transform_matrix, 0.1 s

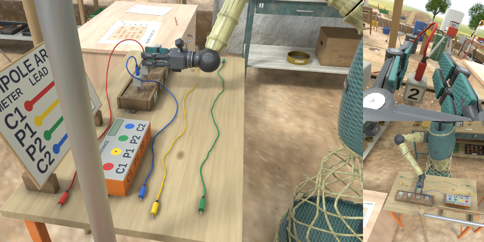R 895 -4 136, 99 15 0, 15 -99 -1, 45. Camera 436 1025 606, 25 -79 -56, -95 -30 0
matrix: -0.001 0.147 0.989 0.895 -0.006 -0.989 0.147 -0.004 1.000 -0.006 0.002 0.136; gripper: 0.045

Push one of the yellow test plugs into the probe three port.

matrix: -0.001 0.147 0.989 0.887 -0.006 -0.989 0.147 -0.006 1.000 -0.006 0.001 0.138
